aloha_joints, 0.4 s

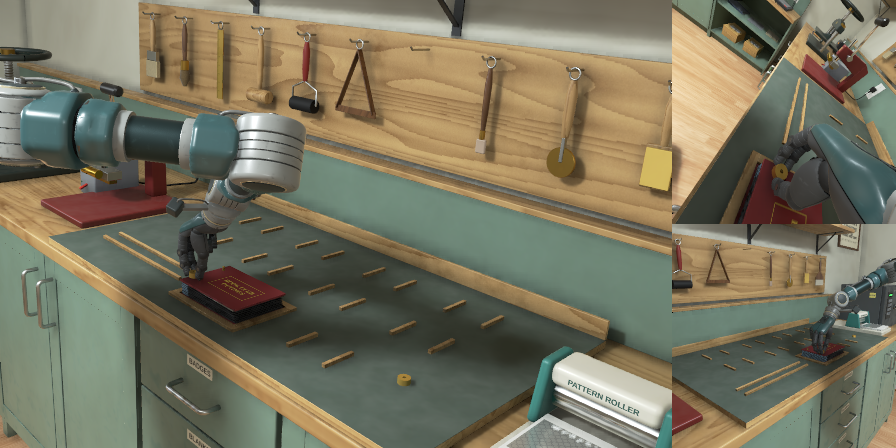R joints 85 80 -111 114 98 -32 -31, 436 -245 69, 1 1 -100, 58 81 1, 14, tips 14 33 124, 24 62 125, 6 62 125, -10 40 60, -21 40 54. Torso joints 709. Base. Camera -762 -842 612, 92 24 -31, 28 -96 6
[1.479, 1.392, -1.937, 1.988, 1.705, -0.556, -0.549, 0.15, 0.014, 0.033, 0.124, 0.024, 0.062, 0.125, 0.006, 0.062, 0.125, -0.010, 0.040, 0.060, -0.021, 0.040, 0.054, 0.709, 0.000, 0.000, 0.000]

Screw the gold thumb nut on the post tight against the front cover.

[1.419, 1.430, -1.913, 2.160, 0.907, -0.568, 0.545, 0.00, 0.017, 0.045, 0.120, 0.023, 0.055, 0.123, 0.005, 0.055, 0.122, -0.010, 0.041, 0.057, -0.021, 0.041, 0.052, 0.709, 0.000, 0.000, -0.001]
